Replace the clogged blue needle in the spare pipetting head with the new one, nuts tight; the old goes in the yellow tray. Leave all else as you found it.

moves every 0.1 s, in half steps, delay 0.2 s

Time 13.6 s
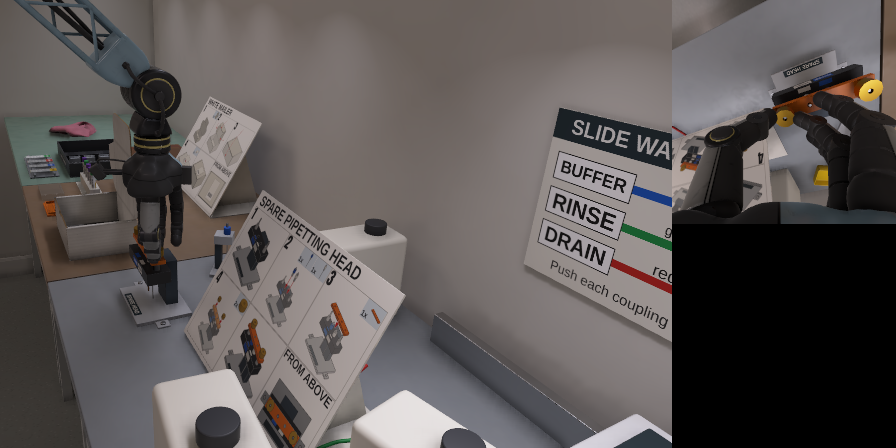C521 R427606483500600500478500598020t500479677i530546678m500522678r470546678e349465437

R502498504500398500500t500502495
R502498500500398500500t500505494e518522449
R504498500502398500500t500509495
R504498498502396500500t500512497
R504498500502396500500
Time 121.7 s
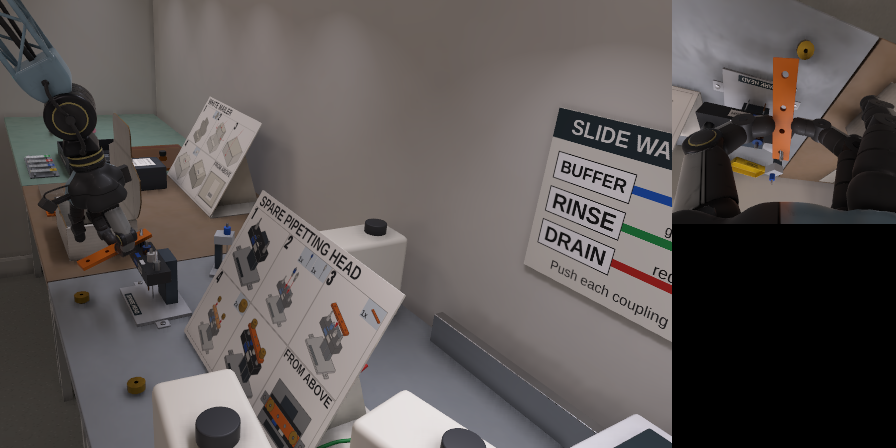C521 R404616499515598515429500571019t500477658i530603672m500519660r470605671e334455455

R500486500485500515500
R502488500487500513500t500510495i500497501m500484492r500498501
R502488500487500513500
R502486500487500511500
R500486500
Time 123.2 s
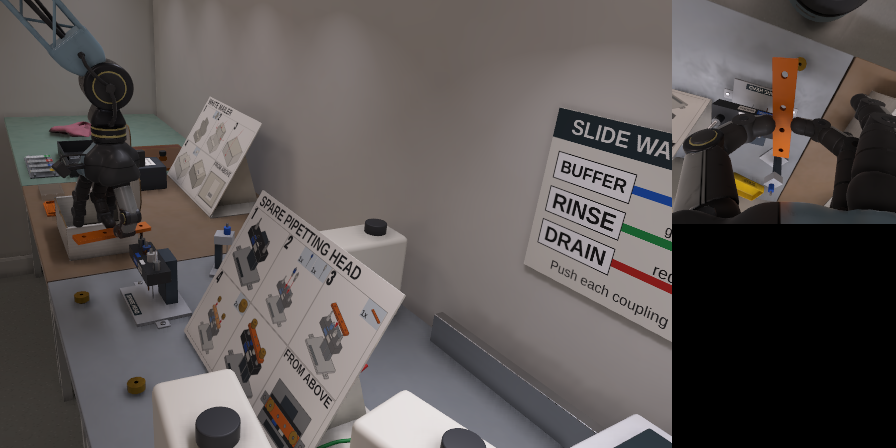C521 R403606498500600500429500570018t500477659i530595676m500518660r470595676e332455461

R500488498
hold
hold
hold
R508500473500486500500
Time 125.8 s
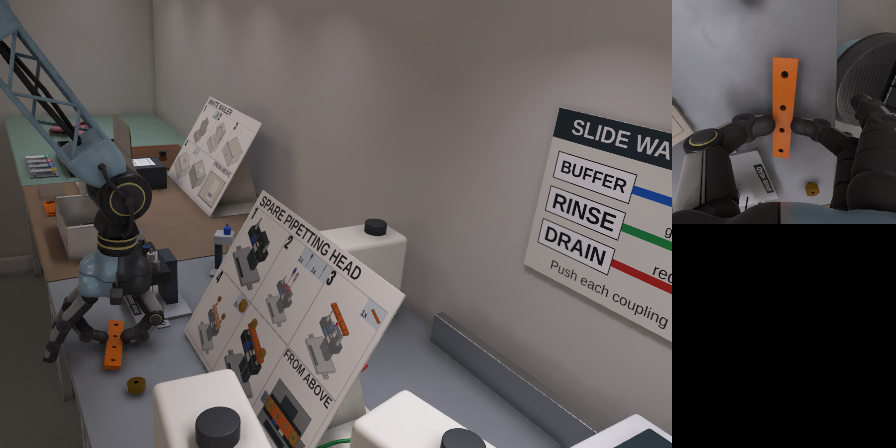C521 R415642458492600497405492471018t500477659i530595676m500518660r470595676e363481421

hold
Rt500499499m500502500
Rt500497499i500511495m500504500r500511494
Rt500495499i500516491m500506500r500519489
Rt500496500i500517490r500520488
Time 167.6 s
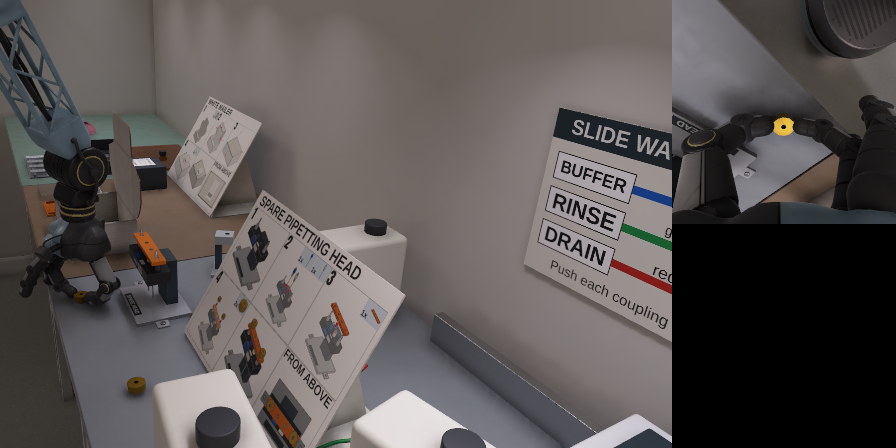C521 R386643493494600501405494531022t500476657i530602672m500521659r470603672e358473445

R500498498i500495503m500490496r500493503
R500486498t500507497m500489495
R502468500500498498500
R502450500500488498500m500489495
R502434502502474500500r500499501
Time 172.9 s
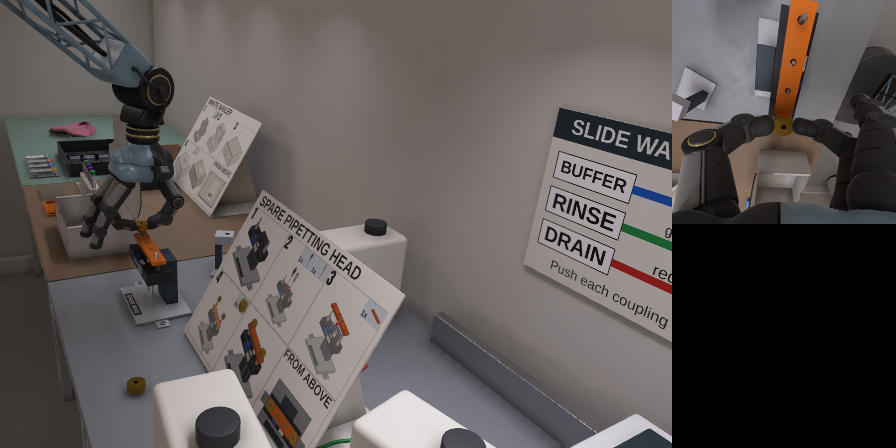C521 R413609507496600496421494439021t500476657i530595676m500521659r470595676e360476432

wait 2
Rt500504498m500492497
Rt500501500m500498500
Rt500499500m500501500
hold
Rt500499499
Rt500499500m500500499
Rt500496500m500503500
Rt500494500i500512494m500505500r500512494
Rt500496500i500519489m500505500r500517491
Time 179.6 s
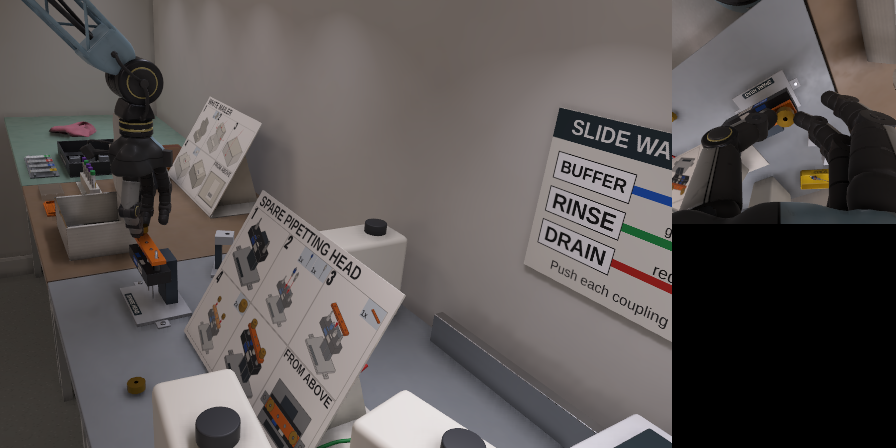C521 R413605507499600501520499598021t500479676i530558681m500523677r470550679e341460458

R500502502498602498500
R502502502498602500500
R502502502500604500500
R502502502500604500500
R502502502498604500500
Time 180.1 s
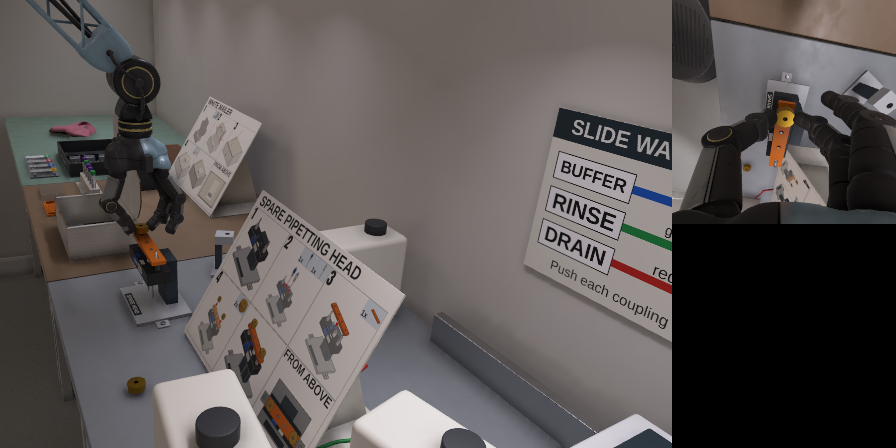C521 R412605507500600500589500546021t500479676i530558681m500523677r470550679e336459468

R502502502498602500500
R502502500498602500500
R502502500500602500500
R502502500500604500500
R502502500500604500500
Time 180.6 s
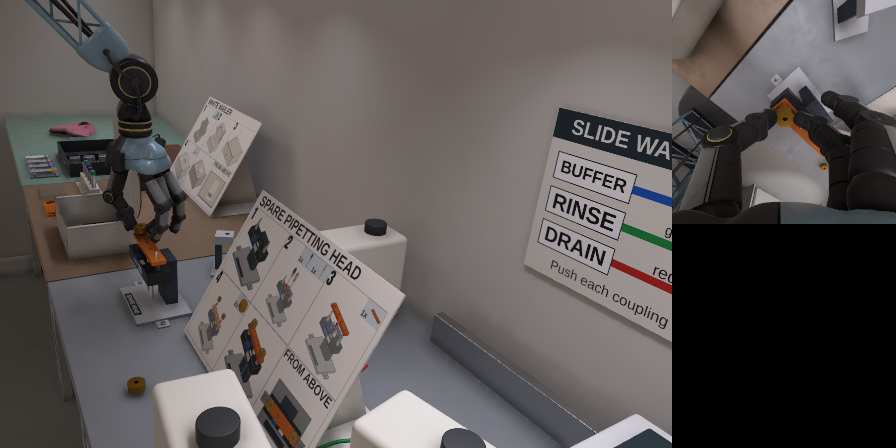C521 R412605508500600500591500459021t500479676i530558681m500523677r470550679e331459477

R502502500498604500500
R502502498498602500500
R502502498498602500500
R502502498500602500500
R502502498500604500500e487510533
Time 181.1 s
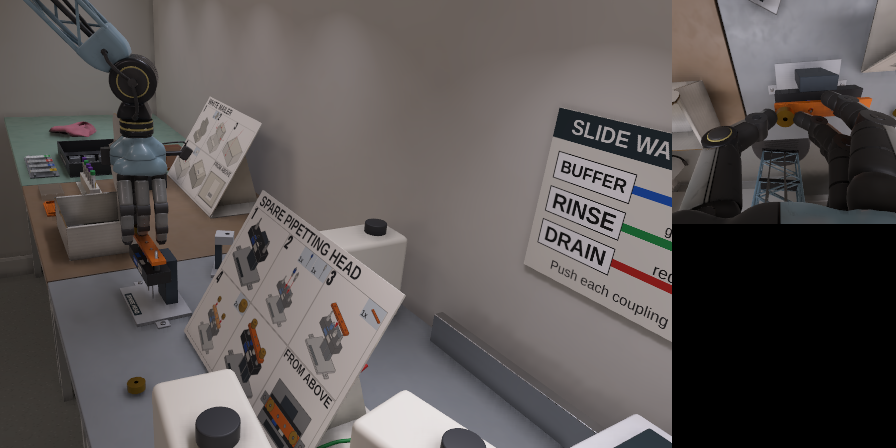C521 R413605508500600500533500405021t500479676i530558681m500523677r470550679e328460486

R500502498500604500500
R500502498498604500500
R500502498498602500500
R500502498498602500500
R500502498500598500500
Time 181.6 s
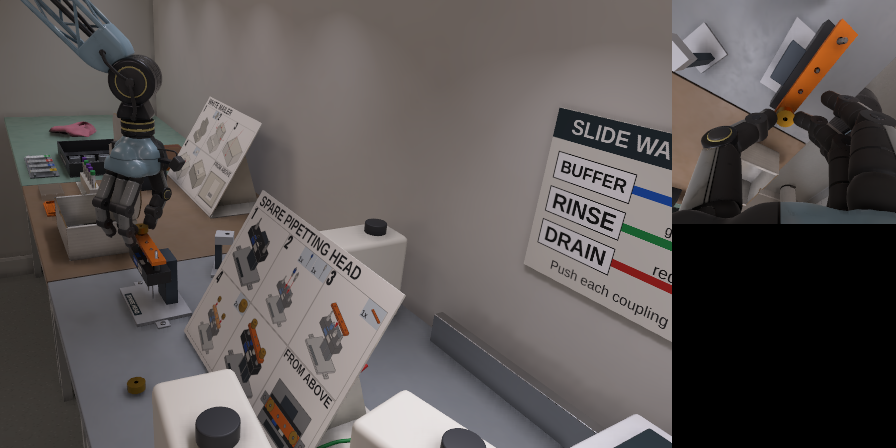C521 R413605508500600500439500421021t500479676i530558681m500523677r470550679e323464497

R500502498500580500500
R500502500500558500500
R500502500500544500500
R500502500498540500500
R498502500498540500500
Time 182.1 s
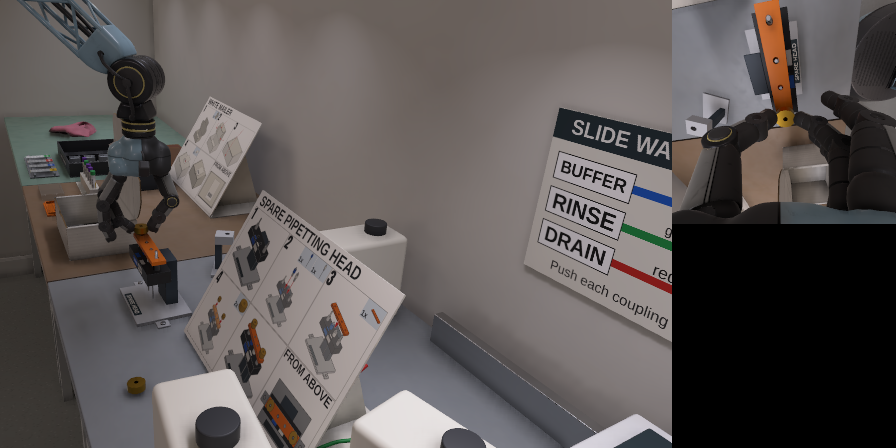C521 R413605508499600500404499470021t500479676i530558681m500523677r470550679e321467504

R498504500500536500500e485522541
R498502500500524498500
hold
hold
hold
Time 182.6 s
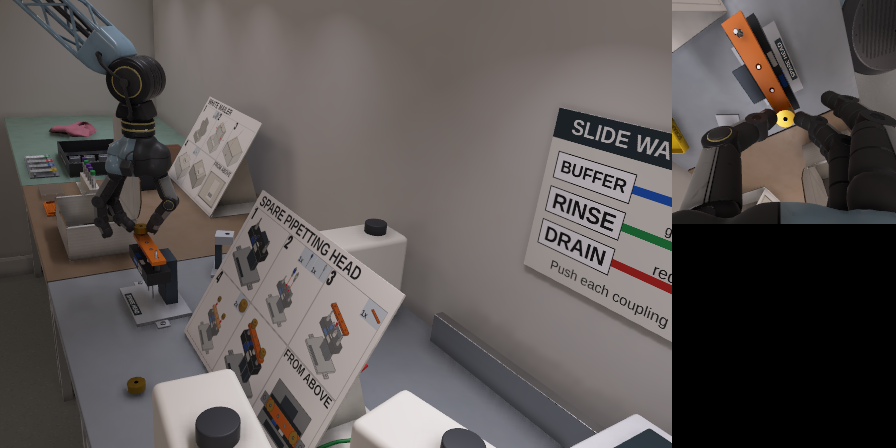C521 R413605508500600500400500499021t500479676i530558681m500523677r470550679e318471512

hold
Rt500484500i500493498m500512500r500496499
Rt500481499m500511499
R500502500t500482498i500493498r500497499
Rt500490500i500494498m500506500
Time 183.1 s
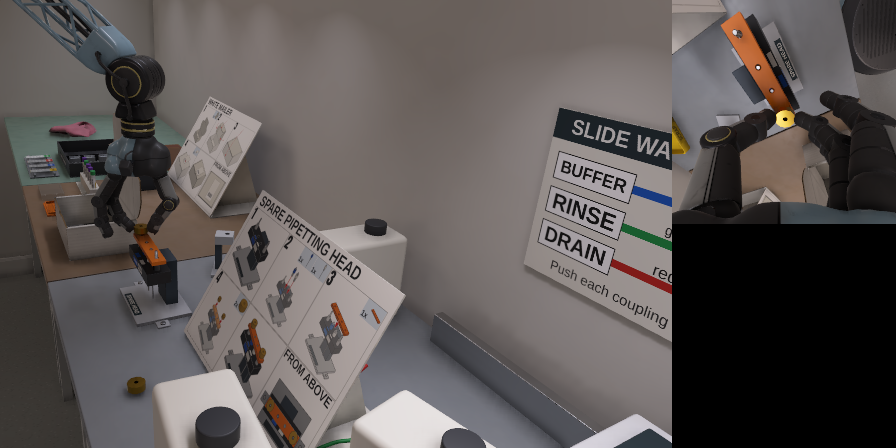C521 R413605508500600500400500499035t500470675i530552680m500529677r470547679e318471512

Rt500501501m500500501
R500500500t500505501m500498501
Rm500497501
hold
hold
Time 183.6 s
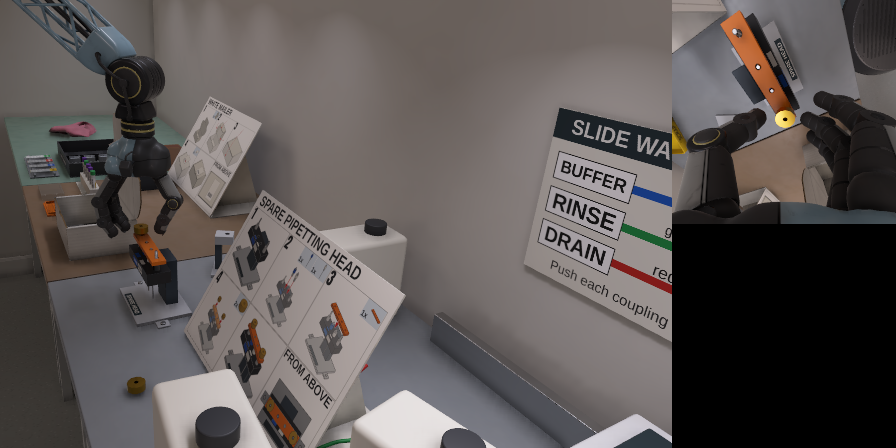C521 R413606508500600500400500498045t500465675i530547678m500533677r470546678e318471512

R500498500500460502500
R500498500500420502500m500499500
R500496498502398500500
R500496500502396500500
R498496502502396500500
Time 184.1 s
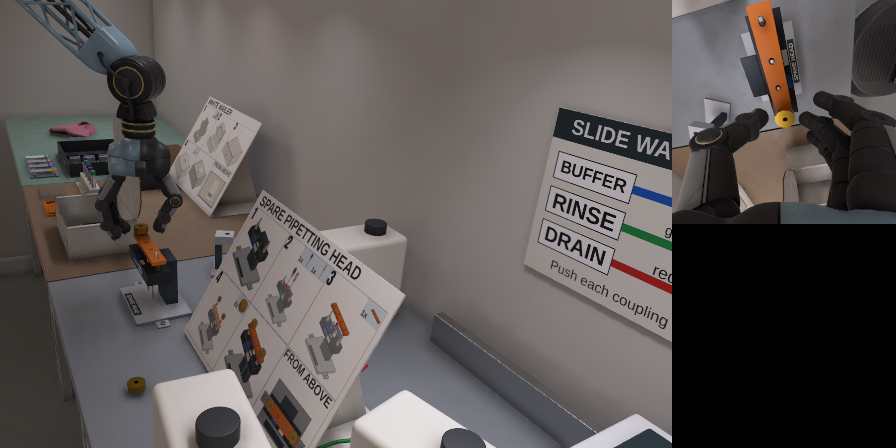C521 R413605508500600499410499456041t500466675i530547678m500531678r470546678e320468506

R500498502502398500500
R498498500502398500500
R500498500500398500500
R498500500500396500500
R500500500502396500500
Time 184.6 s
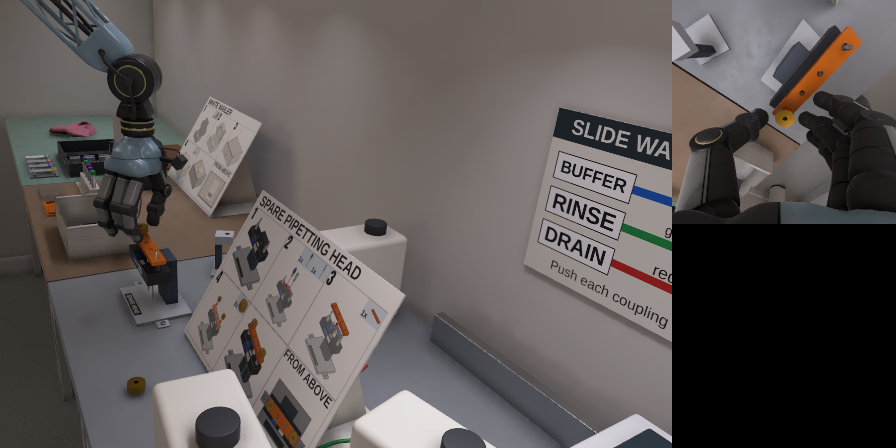C521 R413605508500600499479500402041t500467675i530547678m500530678r470546678e324463495

R498500498502398500500
R498500498500398500500
R498500500500398500500
R500498500502398502500
R500500498502398502500
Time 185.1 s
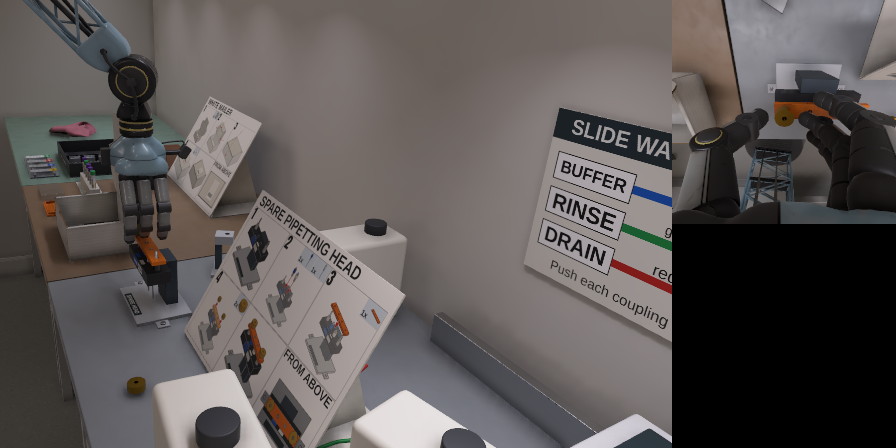C521 R413605508501600499564499423041t500467675i530547678m500530678r470546678e328460485

R500500500502396500500
R498500500500396500500
R500498498500398500500
R500500498500398502500
R500500498502398502500
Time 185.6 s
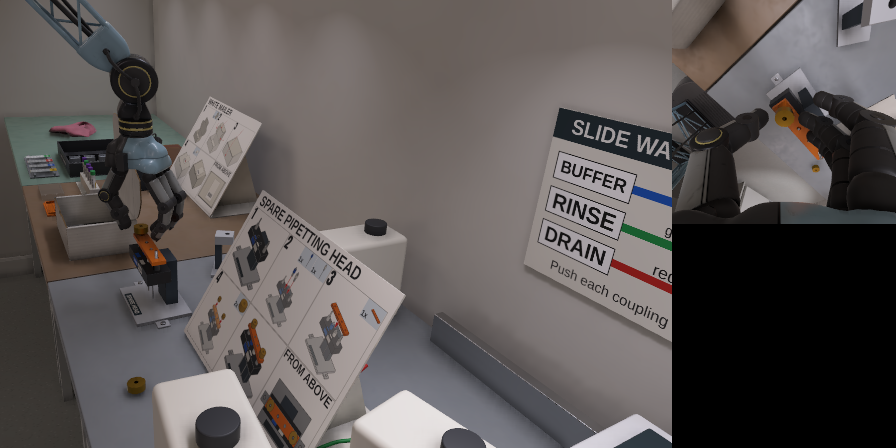C521 R412605508501600500600499493041t500467675i530547678m500530678r470546678e332459477

R500500498502398500500
R500498498502398500500
R500498500500396500500
R502500500500396500500
R502500500500398500500
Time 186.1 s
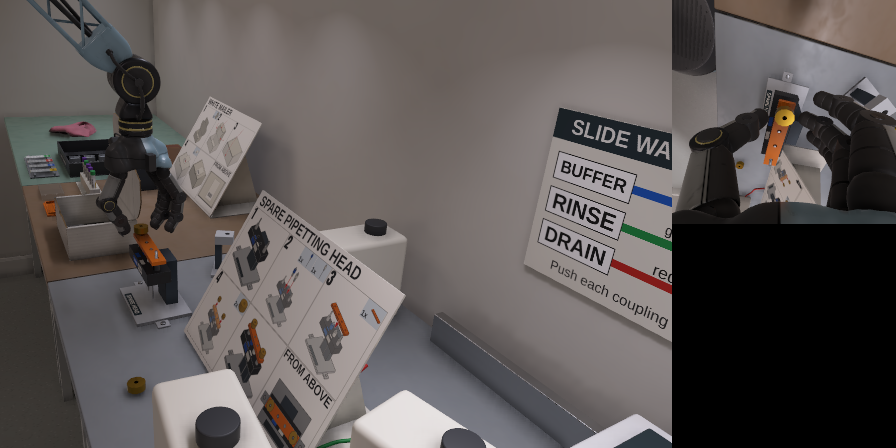C521 R413605507500600500561500580041t500467675i530547678m500530678r470546678e337459465

R500500498502398502500
R500500500502398502500
R502502500500398500500
R502500500500396500500
R500498500500396500500
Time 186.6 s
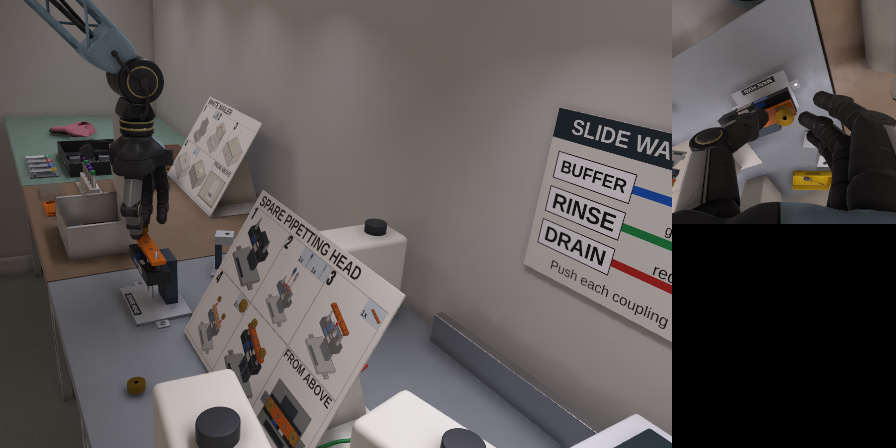C521 R413605507500600500484500599041t500467675i530547678m500530678r470546678e341460457

R500500498502398500500
R500500500502398500500
R500500502500398500500
R502500502500398500500
R500502500500398500500
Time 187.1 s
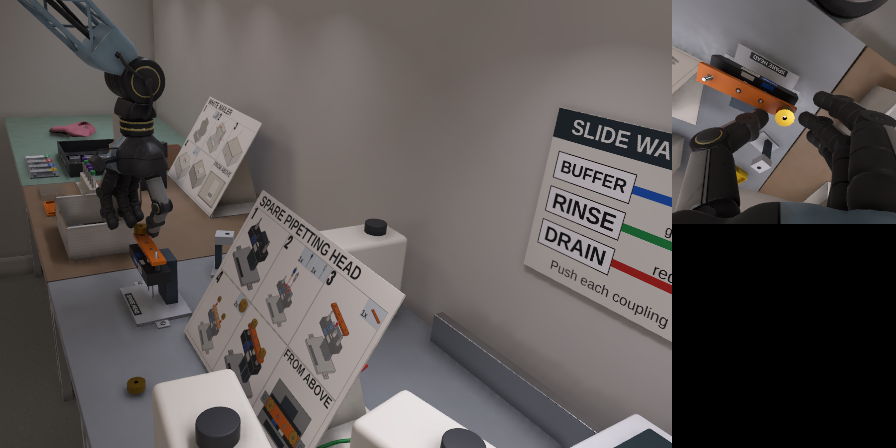C521 R413605507500600500409500541041t500467675i530547678m500530678r470546678e347464446

R500502500502396500500
R500502500500396500500
R500502500500398500500
R500502500500424500500
R500502500500462502500
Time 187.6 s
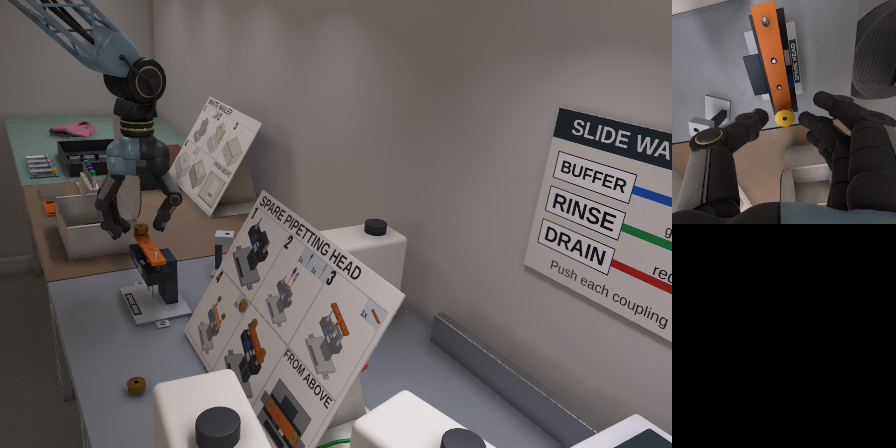C521 R413605508500600500408500462041t500467675i530547678m500530678r470546678e352468438

hold
R500500502500500500500
hold
Rt500513501m500489501
Rm500484497
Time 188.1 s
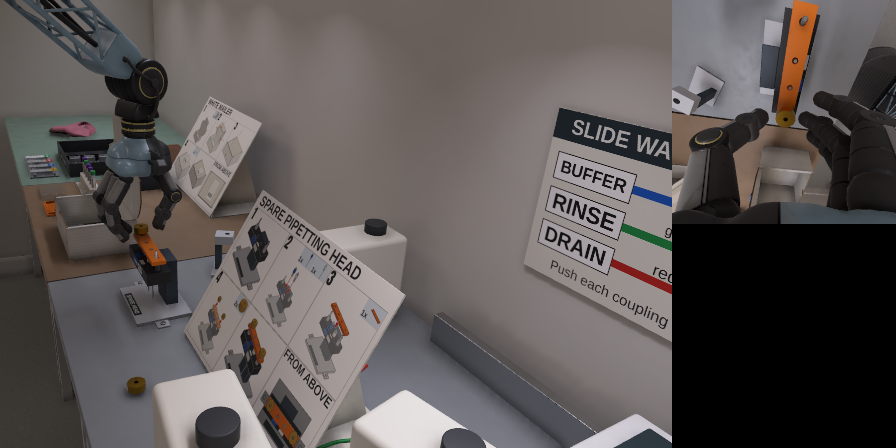C521 R413606508500600499421500439041t500467675i530547678m500530678r470546678e355470434

Rt500511500m500483496
Rm500481493
Rt500506499m500481493
Rt500509498
Rt500512497
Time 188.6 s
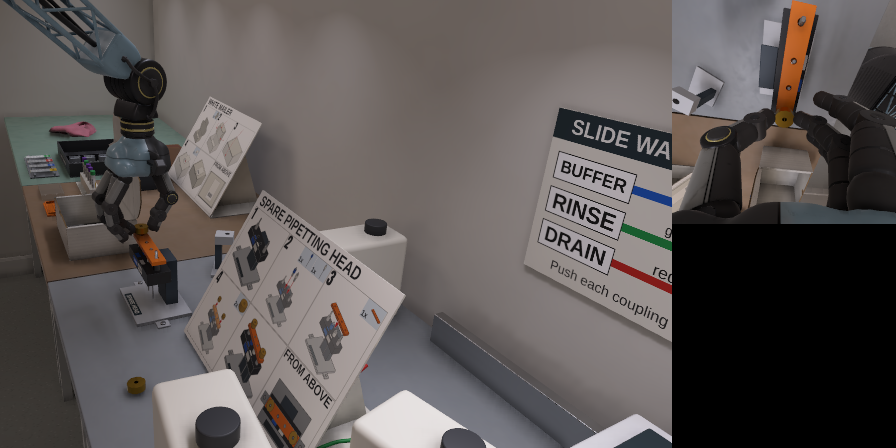C521 R413606507500600499421499439023t500476677i530547678m500522678r470546678e355470434

Rt500514496
Rt500516495
Rt500517494
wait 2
R500500500500540500500
R500500500500580500500
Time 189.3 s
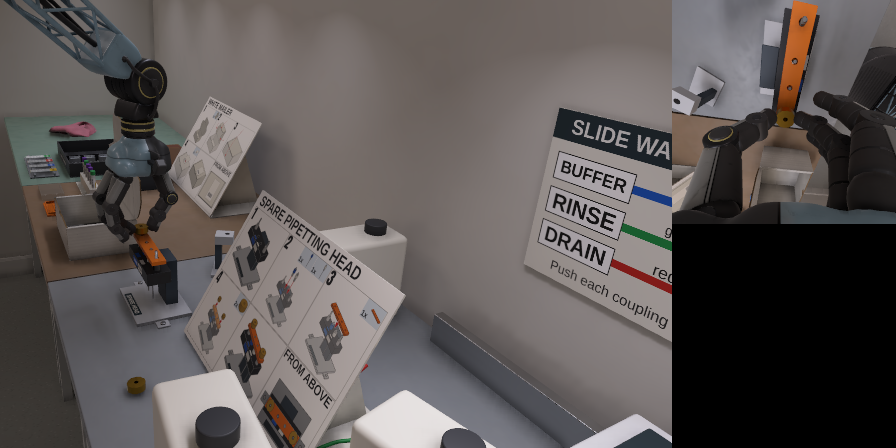C521 R413606508500600499421500439021t500479677i530547678m500523678r470546678e355470434

R498498500500602500500
R498500500500604500500
R498500500500604500500
R498500500498602500500
R498500500498602500500
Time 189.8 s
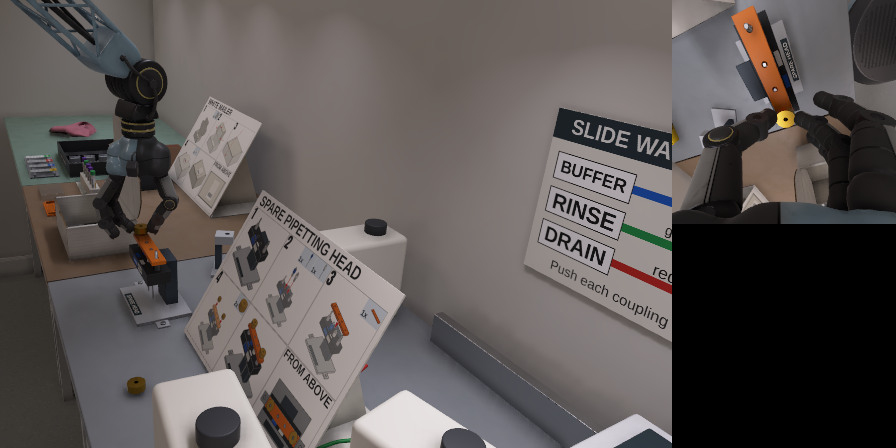C521 R413606507499600500400499506021t500479676i530547678m500523678r470546678e349465443

R498500502500604500500
R498500502500604500500
R500500502500604500500
R500500502498602500500
R500500502498602500500
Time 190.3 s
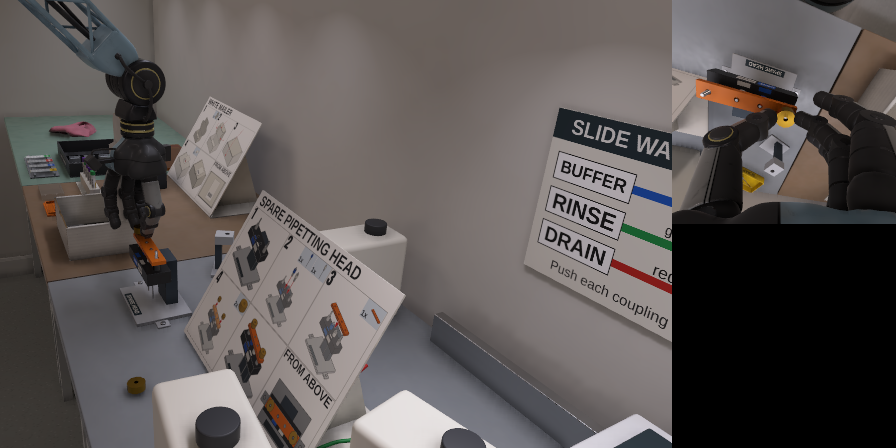C521 R413606507499600501442499582021t500479676i530547678m500523678r470546678e344462453

R500500504498604500500
R500500502498604498500
R500500502500604498500
R502500502500602500500
R502500502500602500500
